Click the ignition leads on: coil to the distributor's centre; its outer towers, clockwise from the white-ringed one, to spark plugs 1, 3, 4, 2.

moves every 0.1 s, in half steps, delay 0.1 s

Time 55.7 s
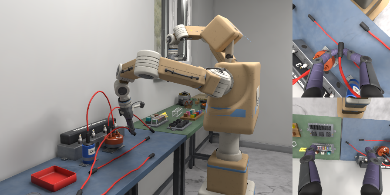C509 R541533644500600500456500410126t500426646i500574647e598465651 L482588552513593533528528408009t500511644i500486646e503507484

L495474526486518528500
L495476526486516530500
L495478526486516530500
L492478527486518530500
L490480527486518530500
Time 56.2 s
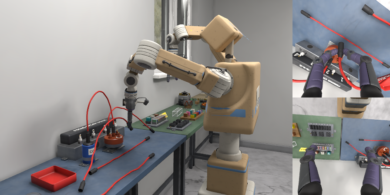C509 R541533644500600500456500410126t500426646i500574647e598465651 L479582559491598520506521402009t500511644i500486646e503498495

L491484525488518531500
L489486523488520531500
L485490520486518528500
L476498517489514523500
L466506514492510517500e501502534
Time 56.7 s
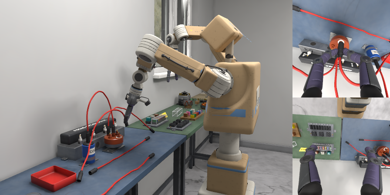C509 R541533644500600500456500410126t500426646i500574647e598465651 L474578565466593512484507402009t500511644i500486646e505492508

L464516511497506510500
L468522510499502504500
L481516506
Lt500461470i500556445
hold
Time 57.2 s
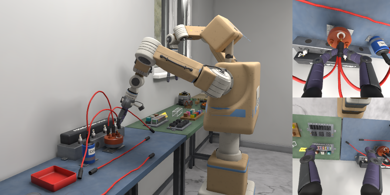C509 R541533644500600500456500410126t500426646i500574647e598465651 L465583568460591510479502402009t500511644i500486646e504495514

hold
hold
hold
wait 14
L502498498
L503504496505500505500
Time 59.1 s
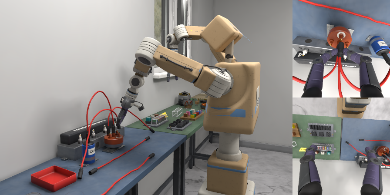C509 R541533644500600500456500410126t500426646i500574647e598465651 L465583568459591510479502402009t500511644i500486646e504495514

L504508497509500509500
L504510497511500511500
L504512497511500511500
L504512497507500507500
L504512499
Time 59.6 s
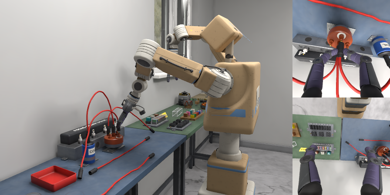C509 R541533644500600500456500410126t500426646i500574647e598465651 L465586568453586517479507403009t500511644i500486646e503498509

L502514500
L502512500
L504514501t500461471i500556444e492522499
L504516499e490528499
L502520498
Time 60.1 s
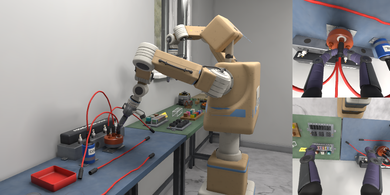C509 R541533644500600500456500410126t500426646i500574647e598465651 L466590568452586518478508403009t500511644i500486646e501501509

L502524498
L502530498i500555446
L500530498t500460469i500555448
L502528498
L502524498
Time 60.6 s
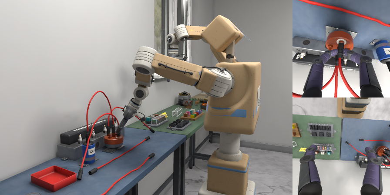C509 R541533644500600500456500410126t500426646i500574647e598465651 L466593568451585519479509403008t500511644i500486645e500505509

L502512500
L502502500
L504500501
hold
hold
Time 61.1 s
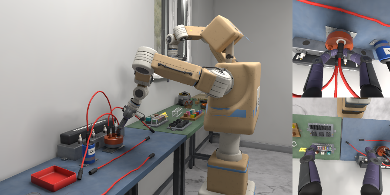C509 R541534644500600500456500410126t500426646i500574647e598466651 L465592568452586518478508403009t500511643i500485645e500504509

L502500500t500478488i500536480
L502498500t500499500i500501500
Lt500502500i500499500
L504494499t500503500i500497500
L513482496t500511500i500491500
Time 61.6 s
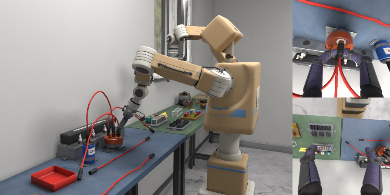C509 R541533644500600500456500410126t500426646i500574647e598465651 L466592568452586518478508403013t500513644i500483646e500504509

L525466493t500514501i500489500
L542460489t500510501
L556466485t500505501i500496500
L563476480i500500501e511472495
L564482476t500501501e512472500
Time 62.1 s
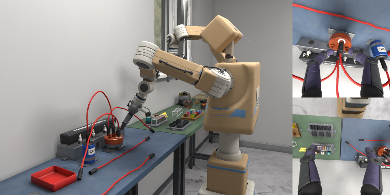C509 R541533644500600500456500410126t500426646i500574647e598465651 L474585565452586518478508403037t500526645i500472646e502499507

L554484477
L543486479
L526492487
hold
hold
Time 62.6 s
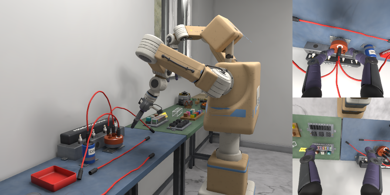C509 R541533644500600500456500410126t500426646i500574647e598465651 L486582560452586518478508403038t500528646i500473647e505493506

L502498500
B500501499
B499508493
B498521482
B498535470
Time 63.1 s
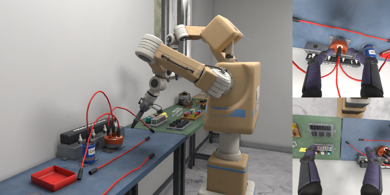C509 R541533644500600500455500411126t500426646i500574647e598465650 L486582560452586518478508403037t500528646i500473647e504493505

B498546460
B497550457
B497551457
B498547460
L504496503 B498537468
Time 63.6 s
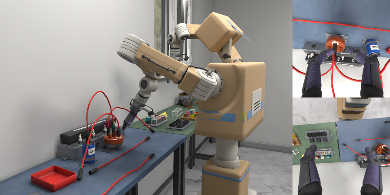C509 R542533630500600500443500418126t500426646i500574647e600465628 L476582555455586525464508407037t500528646i500473647e486493499

B498524479
hold
hold
hold
hold
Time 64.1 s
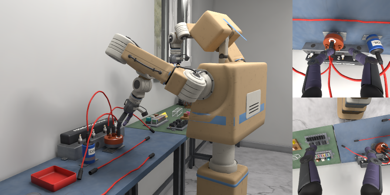C509 R543533624500600500437500422126t500426646i500574647e601465619 L471582554457586528458508410037t500528646i500473647e478493497

hold
hold
hold
hold
L512498487491508493500
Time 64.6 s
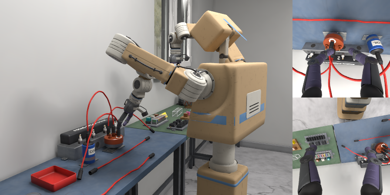C509 R542533624500600500437500422126t500426646i500574647e600465619 L471582553457586528458508410037t500528646i500473647e478493497

L518502470481518487500
L507502459480522487500
L496502453478524487500
L486502450476528487500
L481500449477530489500
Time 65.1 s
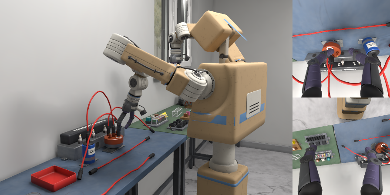C509 R543533624500600500437500422126t500426646i500574647e600465619 L472583545469593520445500417037t500528646i500473647e476494488

L476500450479530491500
L472500450479530491500
L470500450479530493500e501500478
L470498452479530493500
L468498451479532493500
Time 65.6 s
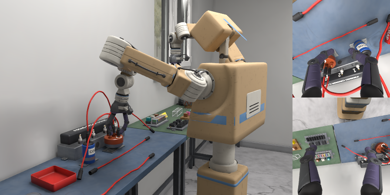C509 R542533624500600500437500422126t500426646i500574647e600465619 L465584531483598508423491437037t500528646i500473647e475496476

L468500453481532491500
L468502453481532491500
L466502453481532493500
L466504455483534494500
L467504457483532492500
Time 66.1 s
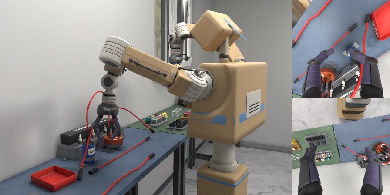C509 R542533624500600500437500422126t500426646i500574647e600465619 L456585517491599494407489465037t500528646i500473647e475497474

L467506457483532492500
L465510457483534492500e499500524
L467512457483534492500
L467514457483534492500
L471518460483532492500
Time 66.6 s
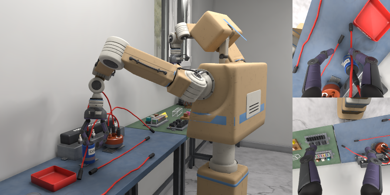C509 R543533624500600500437500422126t500426646i500574647e600465619 L446588505496598480400495496037t500528646i500473647e474497477

L471524462483532492500
L475534462483534492500
L478540467485532492500
L486542472487528492500
L492540481491522493500
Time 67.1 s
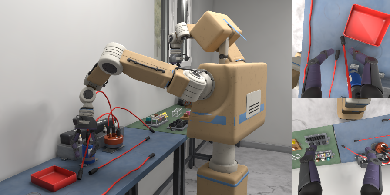C509 R542533624500600500437500422126t500426646i500574647e600465619 L437597494497594467404507527037t500528646i500473647e472503484

L499524490494512497500
hold
hold
hold
hold
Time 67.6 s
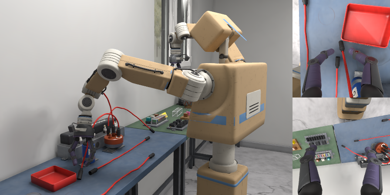C509 R543533624500600500437500422126t500426646i500574647e600465619 L436603492497593462407511536037t500528646i500473647e471508486

hold
hold
L503518494498498500500t500495500i500506500
L501538490496498499500e490542511
L501536492t500495500i500506500e491542507
L503524494t500495500i500506500e495526505
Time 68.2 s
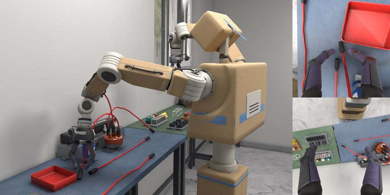C509 R543533624500600500437500422126t500426646i500574647e600465619 L436607491497592461407512535030t500524646i500477647e470512487

L504510497500500502500t500495500i500506500e497514504
Lt500495500i500506500
Lt500495500i500506500
Lt500495500i500506500
Lt500499500i500503499
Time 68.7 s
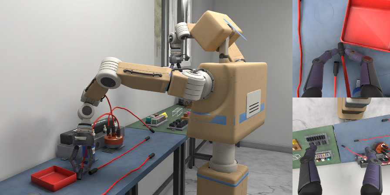C509 R543533624500600500437500422126t500426646i500574647e601465619 L436611490497592460407512534015t500517646i500485647e469515487

Lt500492497i500514494
Lt500484492i500525487
Lt500478489i500531483
Li500530483
Li500531483
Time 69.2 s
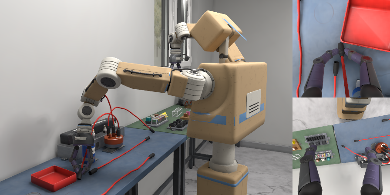C509 R542533624500600500437500422126t500426646i500574647e600465619 L436611490497592460407512534011t500514645i500487646e469515487

hold
hold
L507486505510492501500t500469481i500544468
L513478508520484505500t500459469i500554447
L517476510525480507500t500458468i500555445
L520476517527478508500
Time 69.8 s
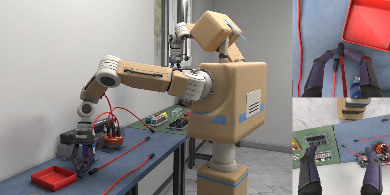C509 R542533624500600500437500422126t500426646i500574647e600465619 L437609491498594467405508530009t500513645i500487646e469513481

L521476523527476508500t500460470
L521476527525476507500i500556444
L522474533525476509500
L524472535525476509500
L523470539525474509500
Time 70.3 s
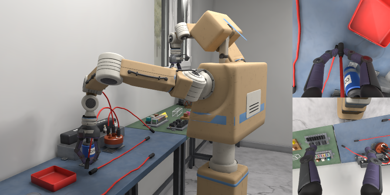C509 R543533624500600500437500422126t500426646i500574647e600465619 L441603498494599491400495508009t500512644i500487646e472511464

L523470541523472509500
L522468545521472509500
L524464550521472511500
L523462554519470509500
L523460557519468509500
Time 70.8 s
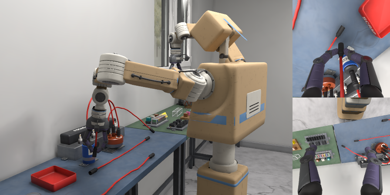C509 R543533624500600500437500422126t500426646i500574647e600465619 L447595511484598509403486480009t500512644i500487646e475510456

L520460559517468506500e497476524
L520458561517468506500e497470536
L518456561518466504500
L514456562516466504500
L510458560514466502500
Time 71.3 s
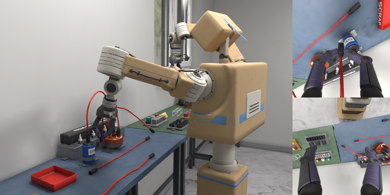C509 R543533624500600500437500422126t500426646i500574647e600465619 L451585527473594519415486449009t500512644i500487646e474504463

L505462555514468500500
L488472545514472500500
L471482535510478499500
L452490528506488499500
L441498522
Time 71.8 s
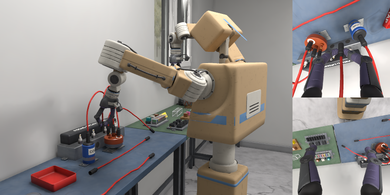C509 R543533624500600500437500422126t500426646i500574647e600465619 L449577541467592521433493426009t500512644i500487646e474499475

L437504520
L441510520e495508536
L452518516
L466522510
L483516506
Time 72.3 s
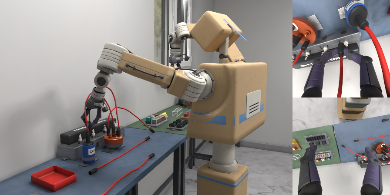C509 R542533624500600500437500422126t500426646i500574647e600465619 L432579547468592522434494425009t500512644i500487646e472502482

hold
hold
hold
hold
L502496500500498500500
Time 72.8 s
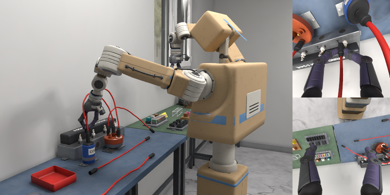C509 R543533624500600500437500422126t500426646i500574647e600465619 L430582548467592522433494426009t500512644i500487646e472504484

Lt500461471i500556443
hold
hold
L484498500504500499500
L466500501508500497500
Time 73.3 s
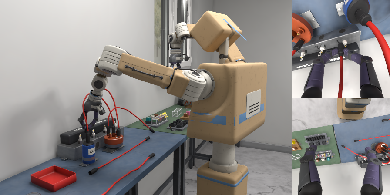C509 R543533624500600500437500422126t500426646i500574647e600465619 L429582548467592522434494425009t500512644i500487646e472504484

L464502501508500497500
L471502502506500499500
L486504500
L500506500502500500500
L504508501
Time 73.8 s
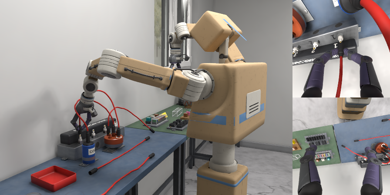C509 R542533624500600500437500422126t500426646i500574647e600465619 L421584548469591527434500425009t500512644i500487646e471507484

L504510501
L504510501
L504510501
L504512501
L502516498
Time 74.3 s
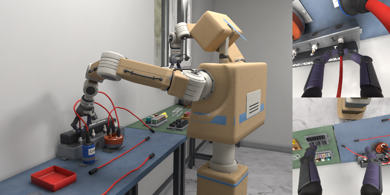C509 R542533624500600500437500422126t500426646i500574647e600465619 L421587549469591527434500425009t500512644i500487646e470509484

L504520499
L504526499
L502530498t500462472i500556442
L503534496t500461470i500556445
L502530498
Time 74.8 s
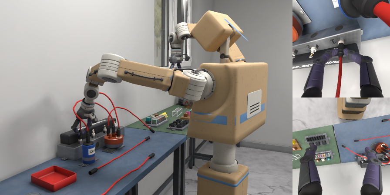C509 R543533624500600500437500422126t500426646i500574647e600465619 L421590549468590528434500425008t500512643i500487646e470511484

L504526497
L504514497
L504502497t500461471i500555447
L504500497
hold
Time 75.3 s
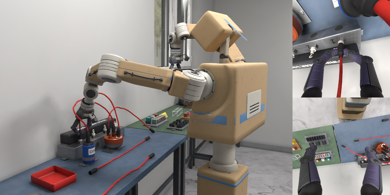C509 R542534624500600500437500422126t500426646i500574647e600466619 L421590549469591528434500425009t500512643i500487645e470511484

hold
hold
L504500497t500468480i500548463
Lt500488495i500520492
L504498499t500501500i500499500
L506494497t500503500i500498500
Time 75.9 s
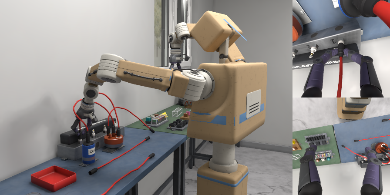C509 R543533624500600500437500422126t500426646i500574647e600465619 L421590549469591528434500425010t500513644i500486646e470511483

L515480494t500504500i500496500
L527464492t500513501i500488500
L546460486t500514502e507474479
L563464482t500508502i500492500e508476471
L573476479e508482467
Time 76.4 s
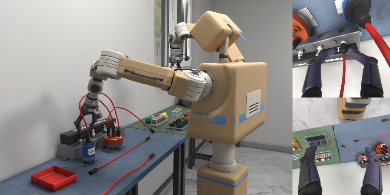C509 R543533624500600500437500422126t500426646i500574647e600465619 L428584546468591528434500425036t500527645i500474647e471507479

L580488476
L580494476
L582496478
L583506481498498498500
L582516487499494496500
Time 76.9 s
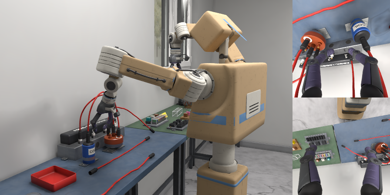C509 R542533624500600500437500422126t500426646i500574647e600465619 L449582540468591528434500425037t500527646i500473646e473504470

L571526495496482487500
L558532502495472479500
L552532503495468473500e495500540
L546526502498470469500e497504526
L540522499500472470500
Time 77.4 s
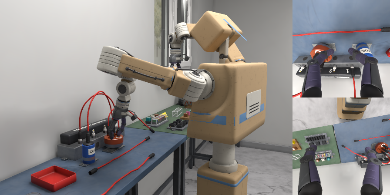C509 R542533624500600500437500422126t500426646i500574647e600465619 L466590539479596519453507412037t500527646i500473647e472504476

L539520497502472468500
L537518497502474468500
L533516496504474468500
L535516497504474468500
L533516494506474467500
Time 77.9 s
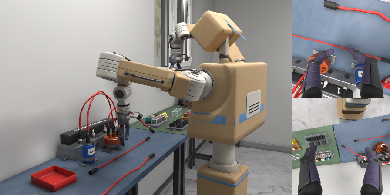C509 R543533624500600500437500422126t500426646i500574647e600465619 L476596538504598519481519404037t500527646i500473647e470509475

L531516496508476469500
L531514496506476469500
L531514494506474469500
L529512494508474469500
L529512494510474469500
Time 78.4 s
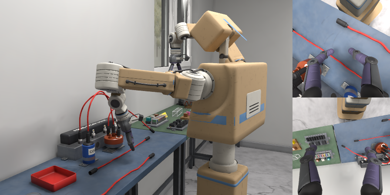C509 R543533624500600500437500422126t500426646i500574647e600465619 L485601537527592528512526404037t500527646i500473646e470517467

L529512494510474469500
L529512494510474469500
L527512495510474469500
L525512495508474471500
L525510493510472471500
